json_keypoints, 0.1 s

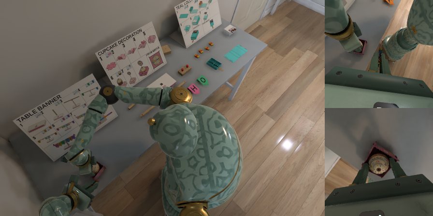R 550 -33 56, -1 0 -100, 14 -99 0, 59. L 493 79 186, -35 -50 -79, -81 58 0, 6. Base. Camera 217 258 1096, -4 -51 -86, -100 7 0
{"right": {"points": [551.6, -33.5, 176.1, 544.6, 5.9, 56.2, 556.0, -72.6, 56.0]}, "left": {"points": [535.2, 139.1, 280.8, 482.2, 86.4, 186.0, 503.3, 71.3, 186.1]}, "base": [0.0, 0.0, 0.000]}

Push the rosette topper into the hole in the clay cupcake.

{"right": {"points": [551.3, -33.4, 175.4, 543.5, 11.2, 55.5, 556.4, -77.8, 55.3]}, "left": {"points": [535.2, 139.1, 280.8, 483.2, 85.7, 186.0, 502.3, 72.0, 186.1]}, "base": [0.1, 0.2, 0.001]}
